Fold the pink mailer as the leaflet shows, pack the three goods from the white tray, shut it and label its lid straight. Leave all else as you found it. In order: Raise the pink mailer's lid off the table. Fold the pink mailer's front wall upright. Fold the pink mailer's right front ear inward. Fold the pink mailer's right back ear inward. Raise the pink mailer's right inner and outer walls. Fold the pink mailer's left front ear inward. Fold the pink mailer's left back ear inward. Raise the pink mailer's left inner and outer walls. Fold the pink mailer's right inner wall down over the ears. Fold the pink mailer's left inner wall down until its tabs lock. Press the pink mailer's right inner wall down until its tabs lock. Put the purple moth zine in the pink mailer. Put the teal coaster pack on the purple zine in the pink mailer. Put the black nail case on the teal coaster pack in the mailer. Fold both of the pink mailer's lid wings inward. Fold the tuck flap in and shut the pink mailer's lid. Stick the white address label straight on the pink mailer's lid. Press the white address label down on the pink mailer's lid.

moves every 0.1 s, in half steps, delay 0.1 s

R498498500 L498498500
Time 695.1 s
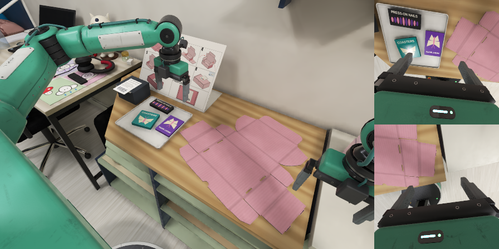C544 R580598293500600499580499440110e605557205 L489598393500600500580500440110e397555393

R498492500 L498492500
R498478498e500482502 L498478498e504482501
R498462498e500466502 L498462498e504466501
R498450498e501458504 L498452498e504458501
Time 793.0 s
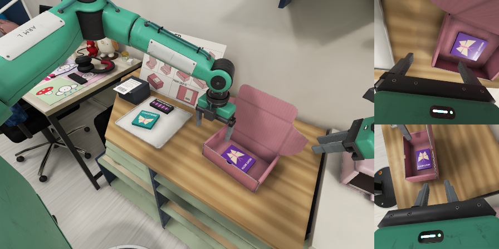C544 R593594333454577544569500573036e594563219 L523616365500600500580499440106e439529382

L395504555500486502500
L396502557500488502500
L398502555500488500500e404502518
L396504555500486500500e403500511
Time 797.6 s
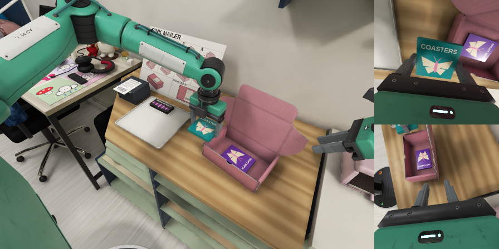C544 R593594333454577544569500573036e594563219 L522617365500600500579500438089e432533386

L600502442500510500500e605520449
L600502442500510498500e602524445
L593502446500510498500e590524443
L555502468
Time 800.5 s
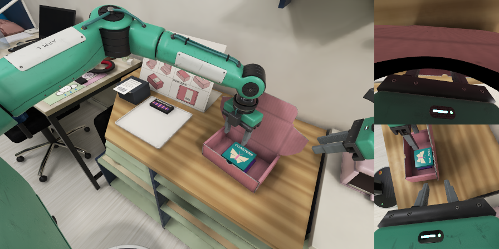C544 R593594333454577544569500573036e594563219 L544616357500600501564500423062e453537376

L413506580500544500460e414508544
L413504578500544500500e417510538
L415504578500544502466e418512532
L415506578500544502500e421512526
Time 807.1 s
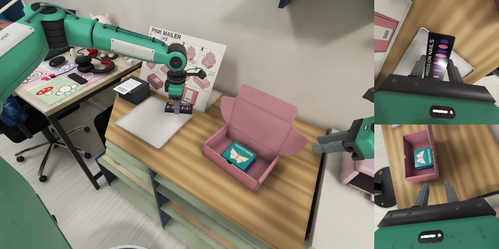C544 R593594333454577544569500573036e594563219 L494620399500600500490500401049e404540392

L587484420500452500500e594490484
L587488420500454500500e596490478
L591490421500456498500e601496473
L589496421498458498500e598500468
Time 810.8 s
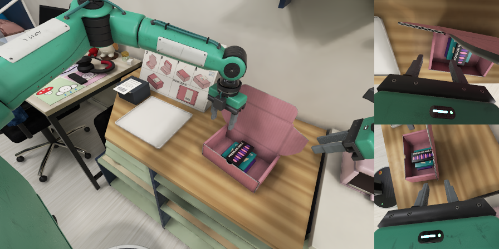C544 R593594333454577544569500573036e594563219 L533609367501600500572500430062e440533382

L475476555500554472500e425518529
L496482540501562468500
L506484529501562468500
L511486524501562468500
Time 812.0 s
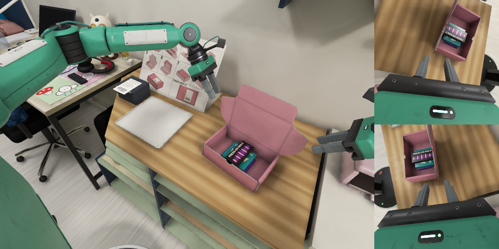C544 R593594333454577544569500573036e594564219 L529597391546582466450493414036e412553392

Re499500506 L498496502501512492500
L498498498500502498500
L498496500
hold
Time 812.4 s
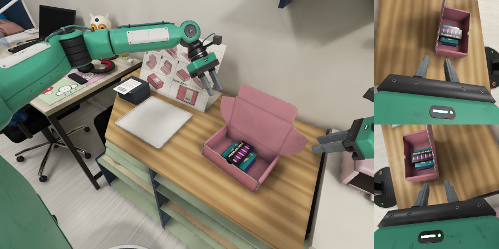C544 R593593333454577544569499573036e594563219 L529595393547576456431500427036e414555392

hold
L498498498
R490510511 L505512491
R481532531500500502500 L521536483
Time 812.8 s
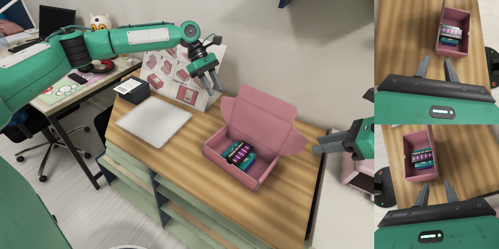C544 R593594333454577544569500573036e594563219 L529596393547576456431500427036e414556392

R471550542 L530554476500502502500
R470552538 L530552474
R472538522 L522536477
R485514508 L508514487
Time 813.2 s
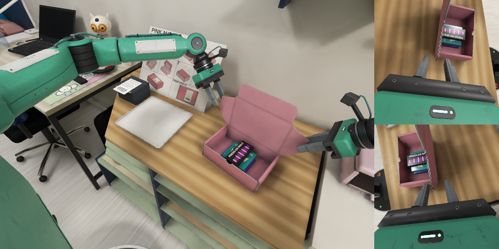C544 R588603341453577544569501573036e592568226 L535606389545577455431499428036e419561390

hold
hold
R500498500500502500464 L498498500500500498464
hold
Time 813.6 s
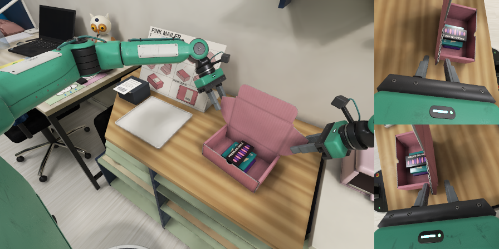C544 R587605342453576544569500573036e592569226 L536608387546577455431499428036e420562390

L498498498500500500500
hold
hold
hold
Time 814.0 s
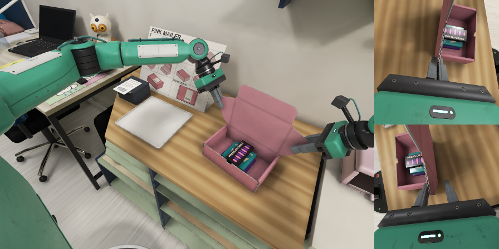C544 R587605342453576544569501572036e592569226 L536608387546577455431500428002e420562390

hold
hold
hold
hold
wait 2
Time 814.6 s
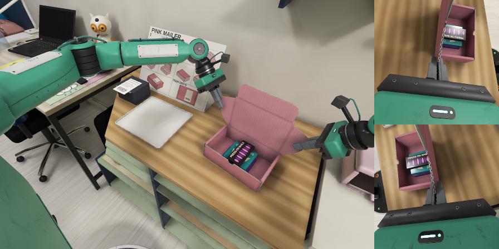C544 R587605342454576545569500572002e592569226 L536608387546577455431499428002e420562390

hold
hold
R496496499
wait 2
R489496492498534500500e505490464 L491498491502464500500
R480496487498568498500e510480433 L487498482502432500500
R472496484498574498500e508478434 L484498475502426500500e442448511
R477498490498566498500 L489498478502434500500e471438508
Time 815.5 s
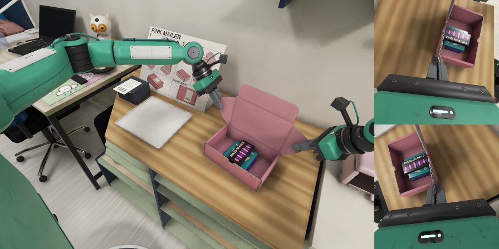C544 R585605341466577554585500553002e593567218 L535608386555577468451499413002e412559392

R482500497498562500500 L495500481502438502500
R482500497498560500500e500498498 L497502479500440502500e506466499
R480496499498560498500e496526514 L499502480500442502500e515506496
R480496501498562498500e493544529 L499502478500440500500e523546495
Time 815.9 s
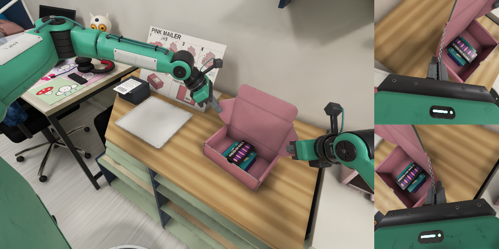C544 R581605339494577564600501509002e594564211 L534607381564577497496500400002e407548392

R477498507500570498500e492540549 L503504478502430500500e545554495
R474500508505580497500e489534573 L508504477502422498500
R472500510511584494500e484532591 L510506475505416491500
R471502508518580491500e477536596 L508510475510418485500
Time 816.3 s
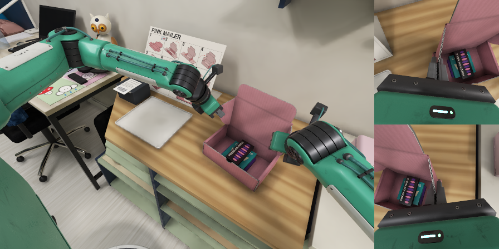C544 R577605339523577560594499465002e592571220 L534607377560576525539500408002e416556391

R474506500525556484500 L499514478517440478500
R479512493530530478500 L491518482524468473500
R482514487532512475500 L486520486529486470500
R484514487531504472500 L486520488529494472500
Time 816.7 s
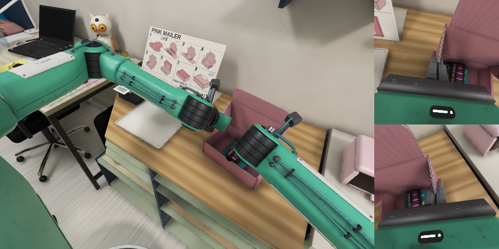C544 R571608340559562552565502424002e588580233 L535610371550561561578498438002e430563387

R488516488529500472500 L485522492528498474500
R490518488529500472500e490532486 L487524492530500474500e503540490
R490520488529498472500e490528484 L487524494530502474500e505536493
R492518489524494473500e492526485 L488520496530502476500e502532490
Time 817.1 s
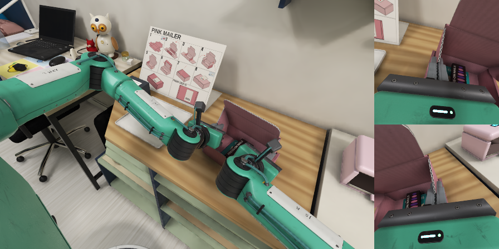C544 R568612338570536562565505424002e586587230 L533614368560536572578494438002e430572386

R493512491515496482500 L490514498520502487500
hold
R498500498502500500500
L498498502
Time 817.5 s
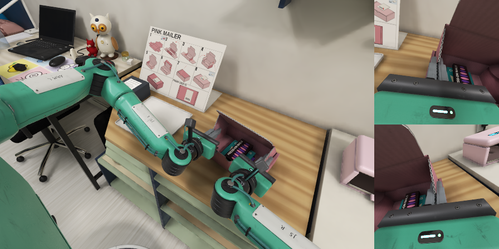C544 R567614336572519567567505426002e585591228 L531617367565518574576495435002e430576385

hold
R498498498502500500518
hold
hold
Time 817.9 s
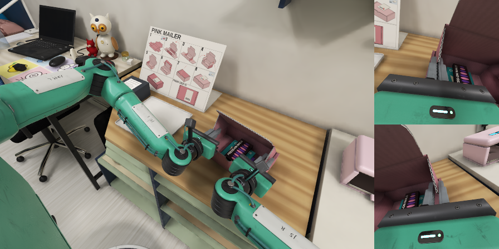C544 R567615336572518567568505426019e585591228 L531617368564519574576495435002e431576385

hold
R495496495
R471490475
R455484453496498501500e502500490
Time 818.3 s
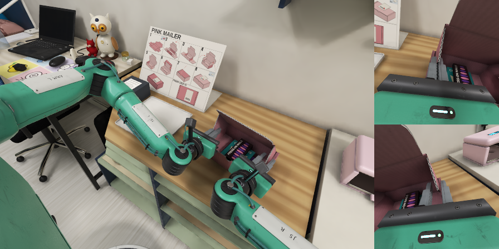C544 R566614335572518567568506426020e585591227 L531617368564519574576495436002e431576385

R470478443473492502500e518468472
R502474448451482501500e532434452
R523474453439476501500e535412443
R531472458435474502536e530404448
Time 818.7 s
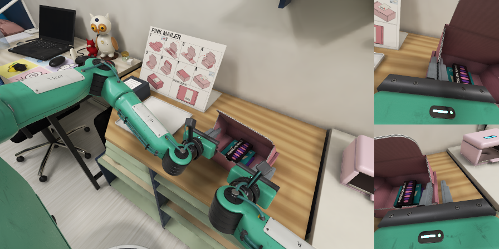C544 R563610324565535567574489434020e588585221 L531617368564519574576495436002e431576385

R526462474435470504500e524402463
R520452489437464504500e517404478
R512442504440460507500
R506436513442458507500
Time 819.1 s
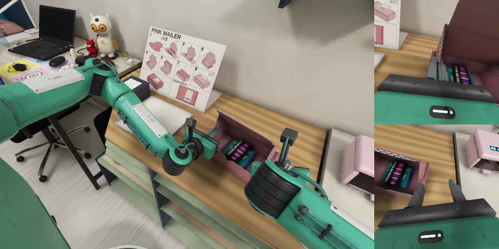C544 R568603319552562559585467459056e594565213 L531617368564519574576495436002e431576385

R504430517442458507500
R502432516442456507500
R492438525444454510500
R480444537448454510500
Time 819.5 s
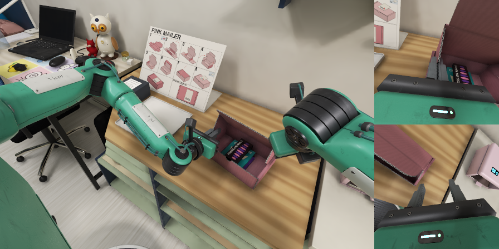C544 R569587323530588538593465509056e595548218 L531617368564519574576495436002e431576385

R458462560456454511500
R439484582466456513500
R429498592472458514500e458490629
R427500594476460514500e448492628
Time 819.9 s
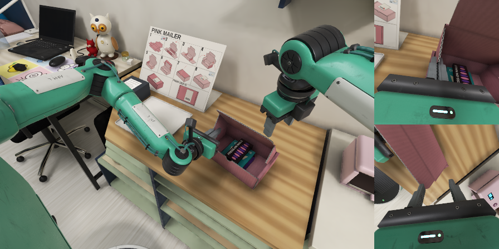C544 R562581335515597518587479544056e590540241 L531617368564519574576495436002e431576385

R427498594476462514500e436498630
R432500585478464513500e431502617
R458500552487478508500
R483500516
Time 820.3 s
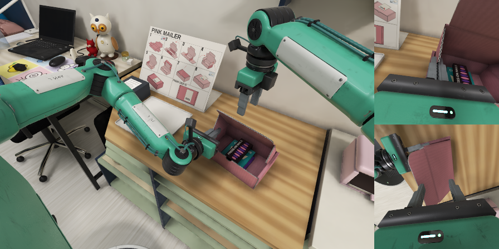C544 R545581357500600500570500572056e577539267 L531617368564519574576495436002e431576385

R501498496502500500500
hold
R500502498
R496518501 L498498498500500498500
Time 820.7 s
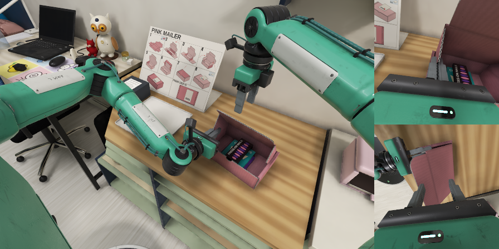C544 R545581358500600500569500572056e575539270 L531617368564519575576495436002e431576385

R491536503
R488544498502498500500
R485542492
R484540483
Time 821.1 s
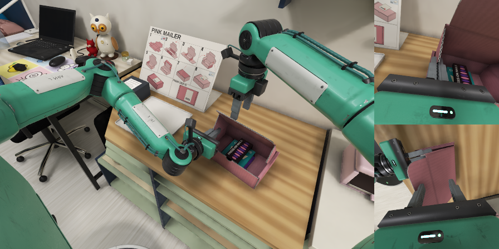C544 R543589358499600500569500573056e575543271 L531617368564519575577495436002e431576384

R482544483500500498493 L500496498
R486550486
R493546491502502498495e505520495
R500538498507502493500
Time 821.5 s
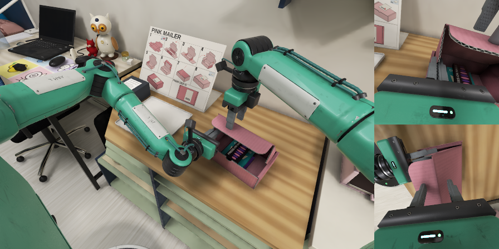C544 R540597355500600500569500573045e576547270 L531618368564518575577495436002e431577384

R507528505514500486491
R509522507519500483500
R511518510521500481490
R511514510521500479500
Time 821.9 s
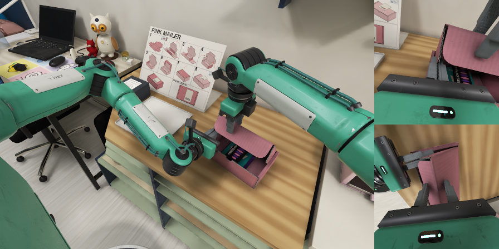C544 R541601357509599511568486572031e578549268 L531618368564519575577495436002e431576384

R507514505519500481500
R506512503512500488500
hold
hold
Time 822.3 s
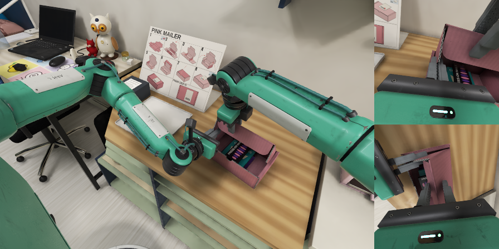C544 R542603358520596522566471570028e579548266 L531618368564519575577495436002e431576384

L498496498500500498516
hold
hold
hold
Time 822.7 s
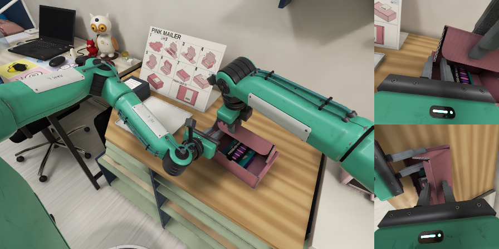C544 R542603358520596522566470570028e579548266 L531617368564518575577495436018e431576384

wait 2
L497498495
L476492472
L454486455499502504500e489500504
L434482480499508518500e456470522
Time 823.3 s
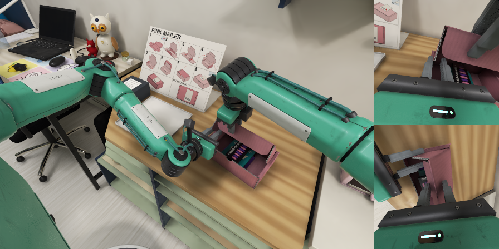C544 R542603358520596522566471570028e579548266 L529617365564518575577495436018e430576384

R500504498 L426478523499514534500e420434536
R495512493505502495500 L426472558501520549500e393404540
R490522486512500490500 L436470575501526557500e382386532
R486526484512500488500 L447464585505528559500
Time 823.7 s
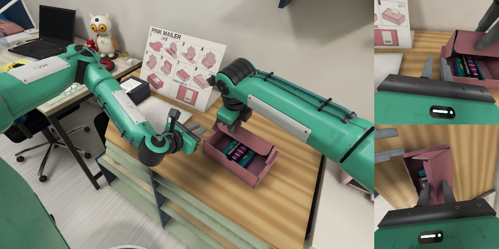C544 R542604357521595523565469569028e579549266 L515612368565533568569511429018e416564390

R488528486510500489503 L456458588507530560500e404376504
R490526486509500491500 L454458588509530558500e418384492
R492526489509500491500 L443458584510530556508e418398483
R492524489509502491500 L426464574512528550500e416424479
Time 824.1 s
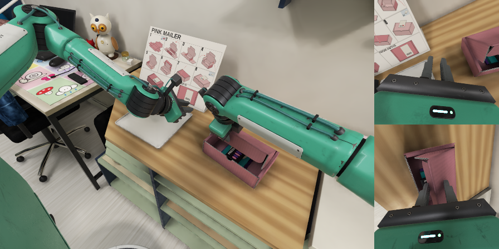C544 R540608355528591530562459566033e580551264 L505605384560555558545537419018e394539392

R492520489507500495500 L412472561514526541500e411464476
R493518491505500497500 L399482549515520533500e392512477
R493518491503500496500 L391490538516518525500e383536472
R495516493502500498503 L390494532519516521500e384546464
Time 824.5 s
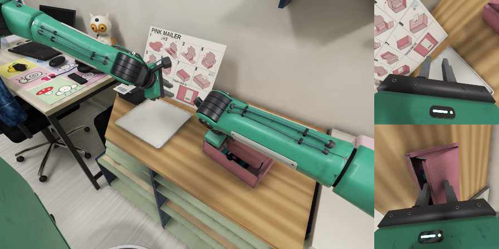C544 R538614353533587536560451563033e580553264 L485599401549569553510556418026e372531387

R493514491500500502524 L389494527520514517500
R488512484491500509500 L387494525518512517500
R483506477483500516500 L389494525518514515500
R487506478477500521500 L389496525518514515500
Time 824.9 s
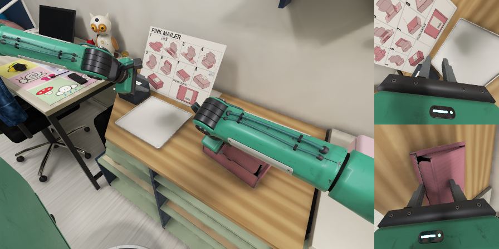C544 R536617352533587536560451563058e580555264 L464598407546569556494565425026e345541376

R496508483472502526500 L387496525518514517500
R500508484471502528500 L389494525516514517500
R503510482472500526500 L391494526518514517500e421552405
R503514482476500525500 L389494525518514515500
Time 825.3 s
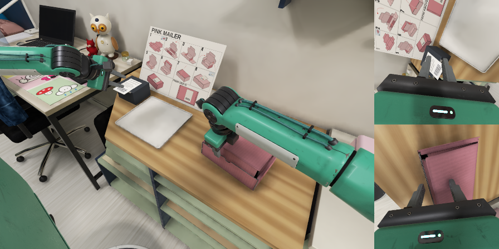C544 R534618348519596520566473570058e580557263 L440597412544567560478573435026e323554357

R502516484479500521500 L395494522516512515500
R504514486484500514500 L435496512511506510500
R505514491491500509500
R505512495495500505500 L500498500
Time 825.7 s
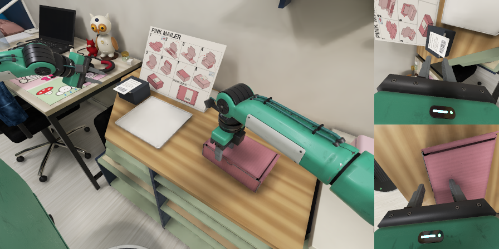C544 R535620345502600503569497573058e580560263 L416596418543564563465577446026e311562339

R503510496
hold
R503496496500500498460
R519464495500500500460e505476497
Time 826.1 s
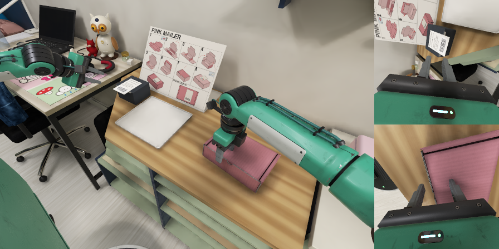C544 R535622345499600501569500573058e580561263 L416596418542564564464577447026e311562339

R541432494500500500460e512456486
R572436491500500500467
R597462485
R610476484
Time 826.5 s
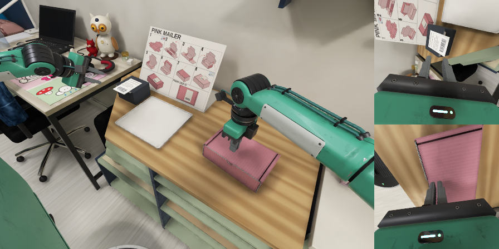C544 R544612344500600501569499573000e583555259 L416596418542564564464577446026e311562339

R612476485
R610476484
R601478485
R564486490e506490487
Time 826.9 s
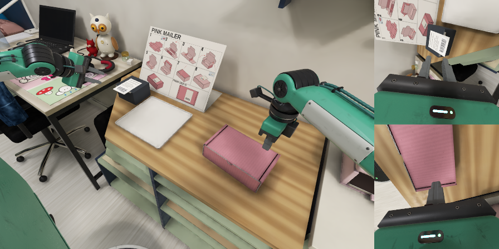C544 R567607341500600501569500573000e587553250 L416596418542564564464577446026e311562339

hold
hold
R498498498
hold
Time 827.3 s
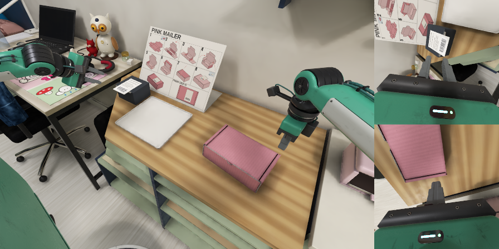C544 R576606340500600501569500573000e588551247 L416597418542564564464577446026e311562338

hold
R501500496 L503496496
R503500496 L503496496
L503496496
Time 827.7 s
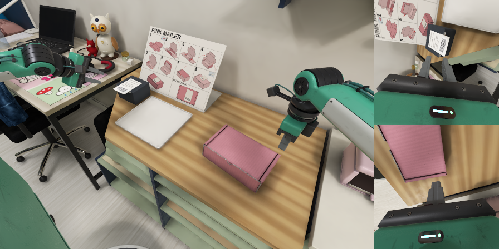C544 R576606340500600501569499573000e588551247 L416596418542564564464577446026e311562339

hold
hold
hold
L503526509516500490500e494510489
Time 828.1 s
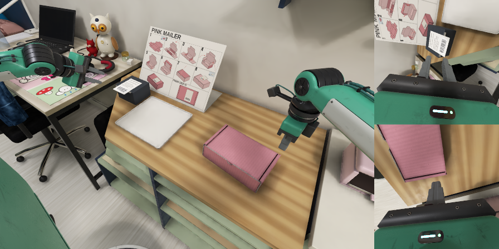C544 R576606340500600501569499573000e588552247 L417596418542564564464577446026e311562339

L505552517532500479500e493534477
L506560515536500475500e496560471
L507546507529502480500
L507534505522500485500e506546489
